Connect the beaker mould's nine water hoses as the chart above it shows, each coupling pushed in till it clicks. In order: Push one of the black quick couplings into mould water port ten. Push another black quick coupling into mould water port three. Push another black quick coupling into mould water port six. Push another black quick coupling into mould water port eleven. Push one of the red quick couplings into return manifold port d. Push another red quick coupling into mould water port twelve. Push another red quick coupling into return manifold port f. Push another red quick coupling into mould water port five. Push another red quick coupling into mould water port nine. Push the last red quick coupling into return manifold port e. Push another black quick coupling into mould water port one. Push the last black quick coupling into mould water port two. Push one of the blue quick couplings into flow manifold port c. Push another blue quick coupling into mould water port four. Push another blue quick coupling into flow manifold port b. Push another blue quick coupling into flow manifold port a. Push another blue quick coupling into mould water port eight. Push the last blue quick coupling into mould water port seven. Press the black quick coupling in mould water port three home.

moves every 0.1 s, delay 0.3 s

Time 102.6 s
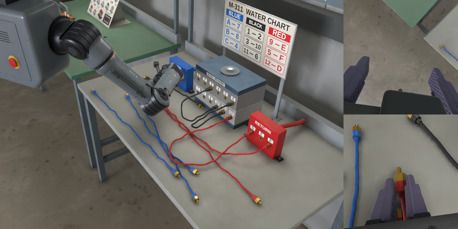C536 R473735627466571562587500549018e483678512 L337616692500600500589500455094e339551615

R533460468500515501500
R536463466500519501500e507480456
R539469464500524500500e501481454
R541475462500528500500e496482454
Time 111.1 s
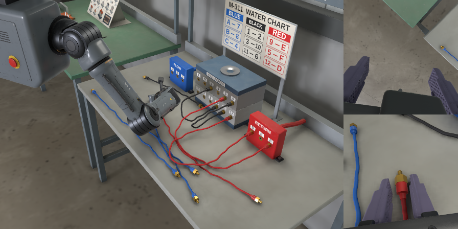C536 R476744613473554580595501532029e473683490 L337616692500600500589500455094e339551615

hold
hold
hold
hold
hold
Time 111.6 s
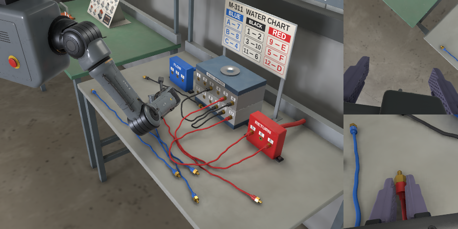C536 R476744613473554580595501532018e473683490 L337616692500600500589500455094e339551615

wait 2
R502489500e500499497
R504476498e503495492
R512460494500504499500e508489484
R522448491500510500500e508485476
R530449487500519500500e498489471
R537457484500528500500
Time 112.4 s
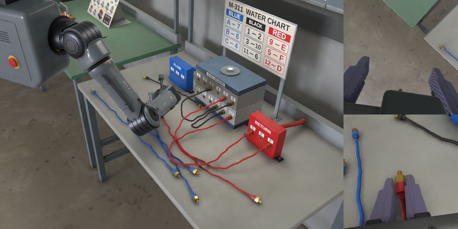C536 R477737613474554580595500531018e475681486 L337616692500600500589500455094e339551615

R543465479501534500500
R550470474501535500500e478503476
R554474471500535500500e479506484
R555477470500535499500e481508493
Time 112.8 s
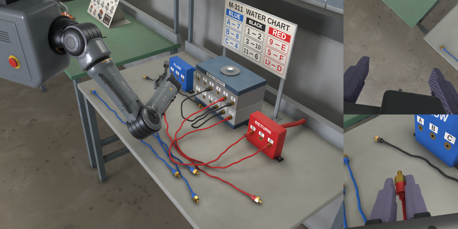C536 R491716606502554584600500498018e471677473 L337616692500600500589500455094e339551615

R552479472500536499500e482511502
R546485474500535500500e485514510
R534505482500530500500e486517516
R523526489500525500500e493514519
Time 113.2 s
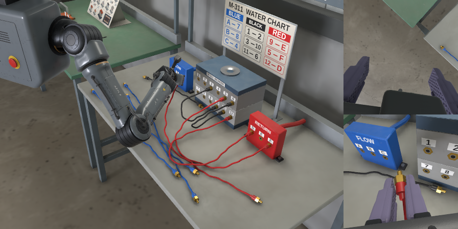C536 R515704594544554572585500448018e463680469 L337616692500600500589500455094e339551615

R513546494499516500500e498509516
R509558499499507499500e497508513
R512555497e496506508
R516545491e497503503
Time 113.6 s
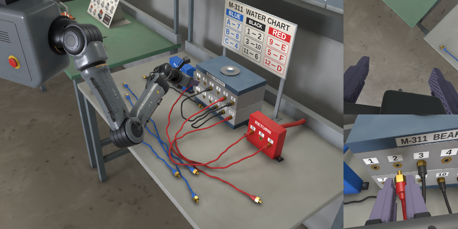C536 R528709587569554548557501418018e460686476 L337616692500600500589500455094e339551615

R517529491
R516514494
R511505498
hold
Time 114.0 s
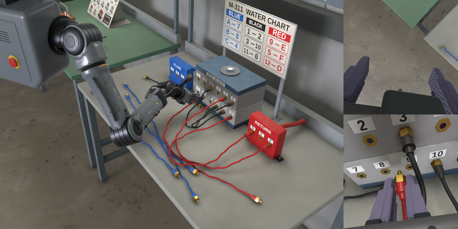C536 R534729585571553546554500416018e459687478 L337616692500600500589500455094e339552615

hold
hold
R502502499
hold
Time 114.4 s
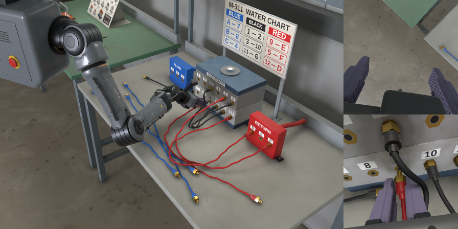C536 R537731584571553546554500416018e460687479 L337616692500600500589500455094e339552615

R503502499499500501500
R506504499
R509504501499500502500
R510503504
R511501506500500500500
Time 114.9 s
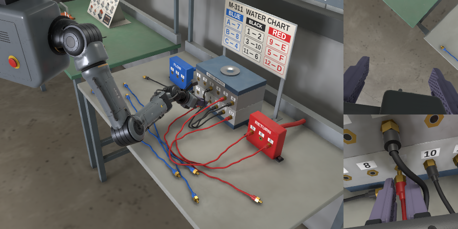C536 R538731584571554545554500416018e460687479 L337616692500600500589500455094e339552615

R511499506501500499500
R514497506
R516496507501500498500
R517495507
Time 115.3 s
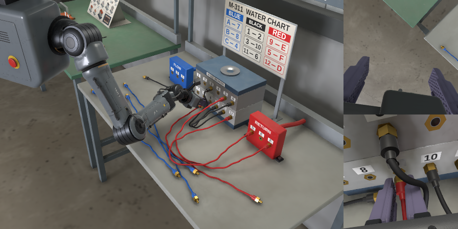C536 R540732585571555545553500416018e462687481 L337616692500600500589500455094e339552615

R519493509502500497500
R520493509
hold
hold
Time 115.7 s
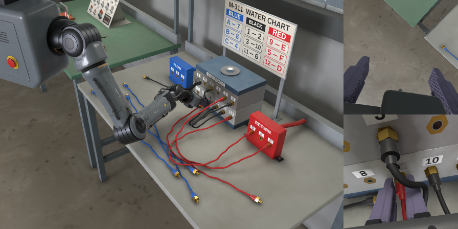C536 R542732586571555545554500416018e463687483 L336617691500600500589500455094e339552615

hold
R511496504501500498500
R506500501500500499500
R503501499500500500500e496502500
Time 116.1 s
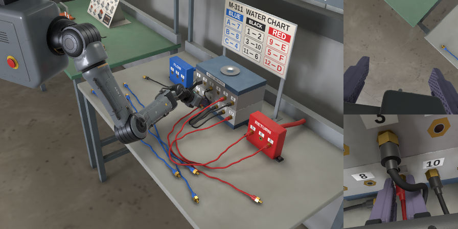C536 R542732586570555545554500416018e463687483 L336617691500600500589500455094e339552615

R501503498499499501500
R500503498
hold
hold
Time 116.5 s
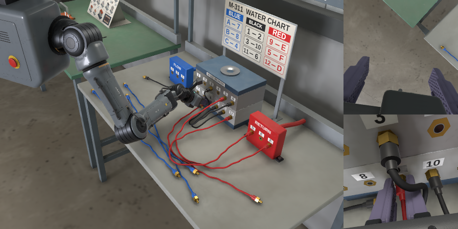C536 R542732586570555545554501416018e462688482 L337616692500600500589500455094e339551615

R500500499500500500500
hold
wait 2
R500500498500500500511
hold
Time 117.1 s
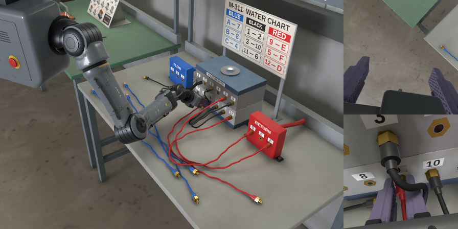C536 R542732586570555545554501416018e462688482 L337616692500600500589500455094e339552615

hold
hold
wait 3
R496498496499499501500
R488493490
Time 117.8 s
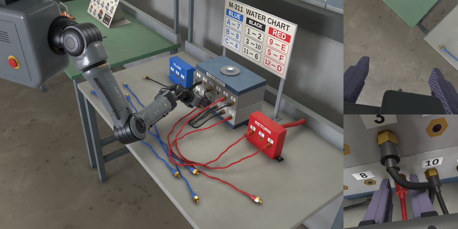C536 R541731586571555545554501416028e462688482 L337616692500600500589500455094e339552615

R476483483
R464472476
R458466472499500500500e484487463
R460464471499501500500e483487467
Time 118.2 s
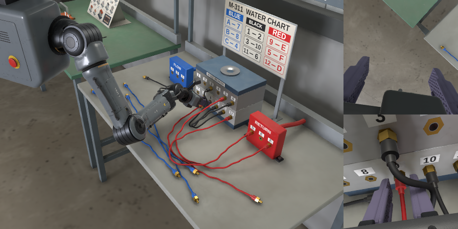C536 R538729583570555545554501416028e460686475 L337616692500600500589500455094e339552615

R481458477499506500500e493491482
R509451484499511501523e507497501
R530453483499515502500e510503511
R539461473499517502500e503509515
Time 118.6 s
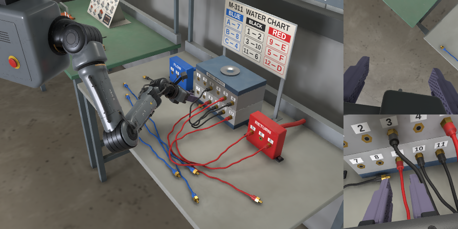C536 R521714571570556544553500415029e455680462 L337616692500600500589500455094e339551615

R540472462499517502500
R539479454499517503500
R538485449499516503500
R535489447499515502500
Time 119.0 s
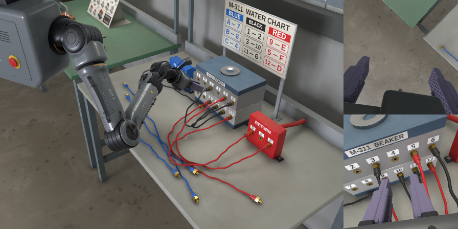C536 R534694561577558526532500405034e455684468 L337616692500600500589500455094e339552615

R532492444499515502500
R532495443499515502500
R530499443499515502500
R528501441500515501500
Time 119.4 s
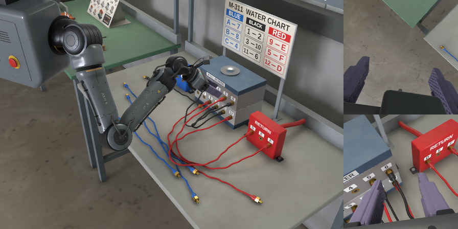C536 R549689538578562507509500400052e448691477 L337616692500600500589500455094e339551615

R525505440500515501500
R522510441500515502500
R520514441500515502500
R518518441500516502500
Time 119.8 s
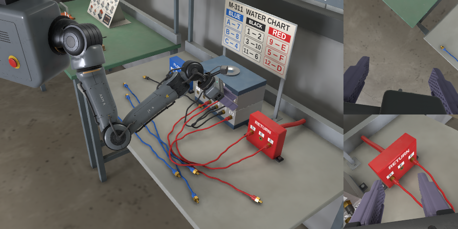C536 R562688513576564490486500401052e449692479 L337616692500600500589500455094e339552615

R513524443500516502500
R509529445500515502500
R504536448501514502500
R499541452501514501500
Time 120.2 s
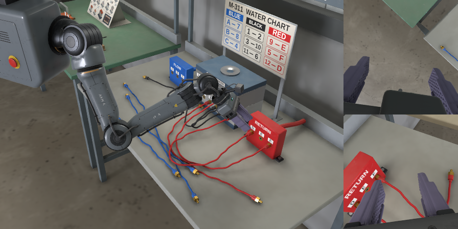C536 R570696487569567473464499407052e452689475 L337616692500600500589500455094e339551615

R493546458501514501500
R490548463500513501500
R490539473500509501500
R492525485500505501500
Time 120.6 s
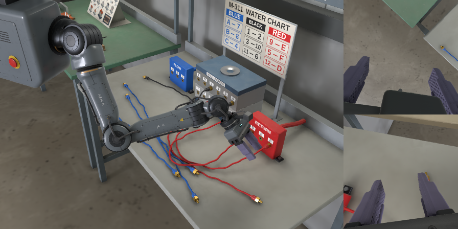C536 R571712464559570460444500417052e450688472 L337616692500600500589500455094e339551615

R496513494500503500500
R499504498
hold
hold
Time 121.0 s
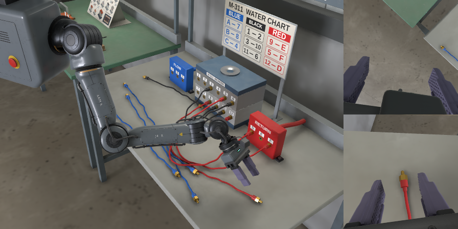C536 R568727454553571453435499424052e449688470 L337616692500600500589500455094e339552615

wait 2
R501500501
hold
R501500501
hold
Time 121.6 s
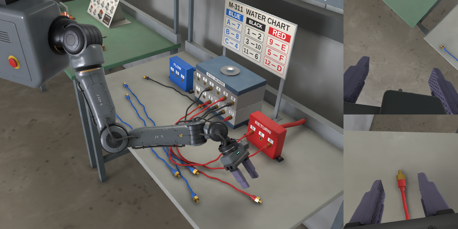C536 R568727454553570453434499425052e449688470 L337616692500600500589500455094e339552615

hold
R502506498501500500477
R506513496
R508522494
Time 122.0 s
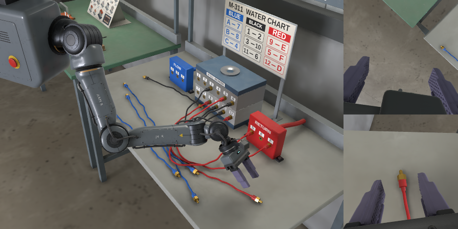C536 R568727454553570453434499425052e449688470 L337616692500600500589500455094e339552615

R510527493500499500500
R507528494e508502510
R504524496
R501517499501500500500
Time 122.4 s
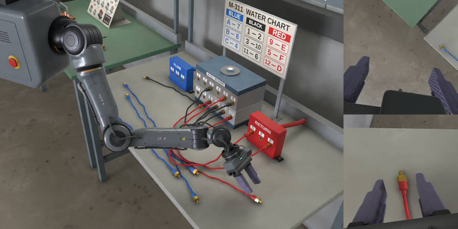C536 R571736452553571454434500424032e453688473 L337616692500600500589500455094e339552615

R501510500
R500505500
hold
hold
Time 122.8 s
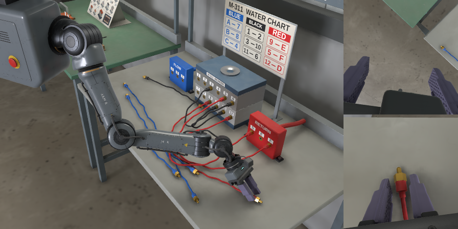C536 R573744451553571454435500424029e455688476 L337616692500600500589500455094e339551615

R500500500500500500471
hold
hold
hold
hold
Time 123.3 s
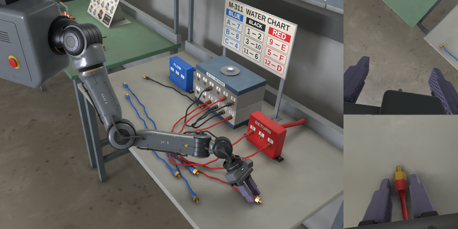C536 R572745451553571454435500424029e455688476 L337616692500600500589500455094e339552615

hold
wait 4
R500489501
R501475504500499500500
R503459513500494500500
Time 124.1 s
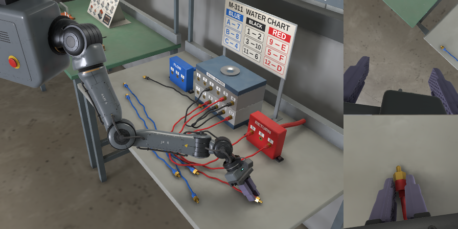C536 R573745451553571454435500424018e455688476 L337616692500600500589500455094e339552615

R505450524500488500500e491502498
R505458535500478500500e488509509
R505474545500469500500e487513520
R503486554500465500500e492511520
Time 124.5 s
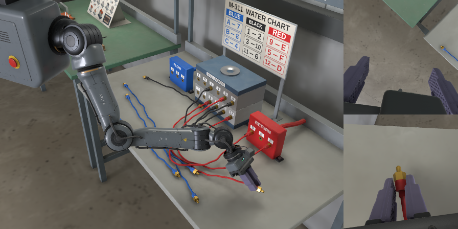C536 R574728457557571459442500418018e452688474 L337616692500600500589500455094e339551615

R502493562501464500500e500506514
R502498564501464500500e507503512
R501500564501464500500e515499513
R501503559501464501500e522495508
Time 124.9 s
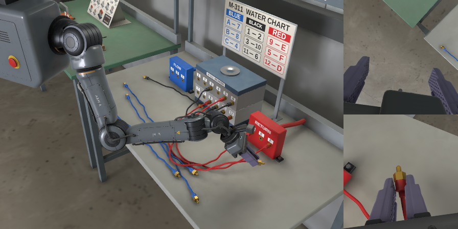C536 R575720480570571491488499401018e448693480 L337616692500600500589500455094e339552615

R502508549501465501500e528490502
R508520536501473501500e527486493
R514528526501483501500e526481484
R514524516501492500500e521483484
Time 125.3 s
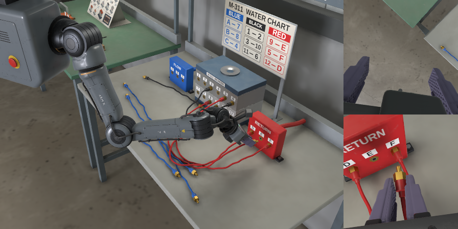C536 R576722504564571527540499408018e457691484 L337616692500600500589500455094e339552615

R512513509e514487489
R506506504500500500500
R502502502
hold
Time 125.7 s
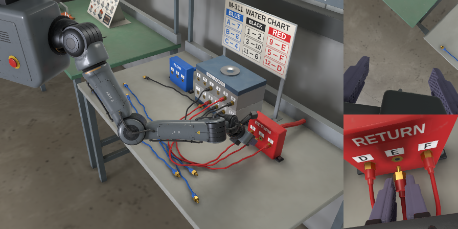C536 R582731512559571538554500416018e466684478 L337616692500600500589500455094e339551615

hold
R503500501500499500500
R505500502
R508499504
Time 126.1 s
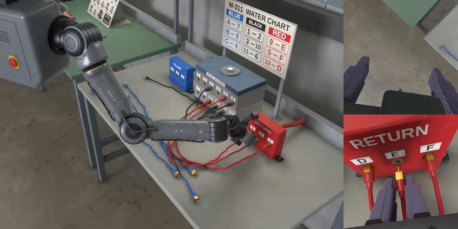C536 R582731513559571538554500416018e466683478 L337616692500600500589500455094e339551615

R509499506
R509498506
R509497505e508495499
R511496506501500498500e507494497
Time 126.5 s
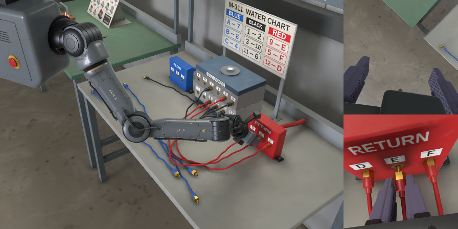C536 R585731514558572538555500416018e469682479 L337616692500600500589500455094e339551615

R511495507e507494498
R513494508502500497500
R515493509
hold
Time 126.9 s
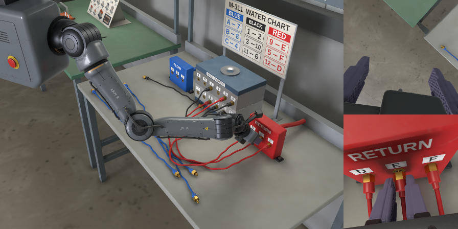C536 R586731515558572538555500416018e472680478 L337616691500600500589500455094e339551615

R512493507
hold
hold
R507496504501500498500
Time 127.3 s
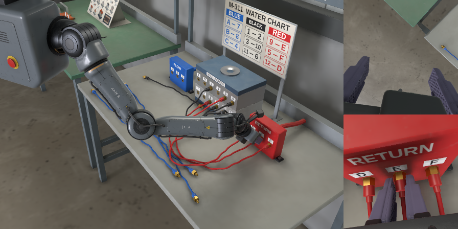C536 R587731516558572538555501416018e473679478 L336617691500600500589500455094e339552615

R503498501500500499500
R501499500500500500500
R499501499
R499501499
hold
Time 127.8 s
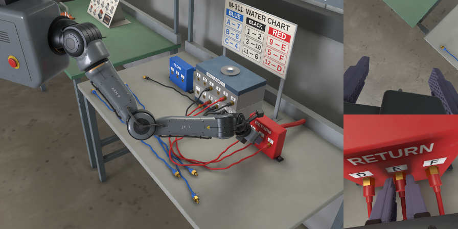C536 R587731516558572538555500416018e472679477 L337616692500600500589500455094e339552615

R499501499499500501500
hold
hold
R499501499500500500511
hold
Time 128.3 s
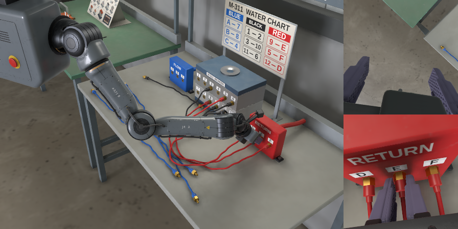C536 R587731516558572538555500417018e472679477 L337616692500600500589500455094e339552615

hold
hold
hold
hold
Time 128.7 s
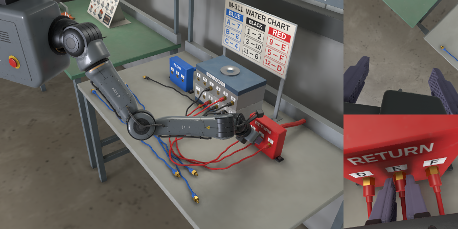C536 R587731516558572539555500417018e472679477 L337616692500600500589500455094e339552615

R499498499
R494491497
R487483495
R476472504e482508492
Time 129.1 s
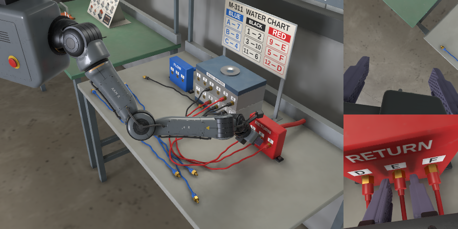C536 R586731515558572538555500416029e472679477 L337616692500600500589500455094e339552615

R467463516500499500500e479511496
R463463530500498500500e483511501
R464468540500497501500e489510506
R465473546500497501500e494508510
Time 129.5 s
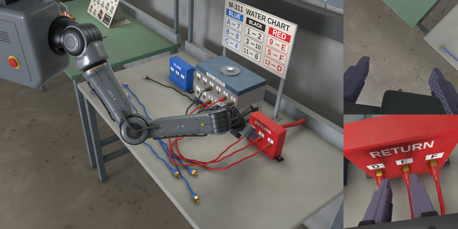C536 R577719517558572538555500417029e464682473 L337616692500600500589500455094e339551615

R466477549500496500523e497507512
R465480551500494500500e500506513
R464483552500492500500e503505514
R465485552501491500500e509497505
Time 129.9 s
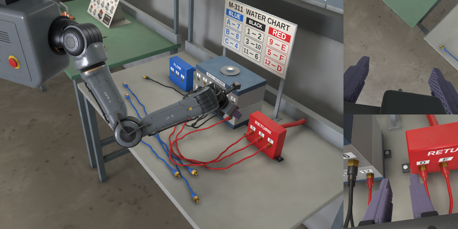C536 R561707536556572540559500419029e460686477 L337616692500600500589500455094e339552615

R464487553501491501500e518487493
R463489553500489501500e522485495
R463491554500488500500e523486501
R462494555501487500500e523488506
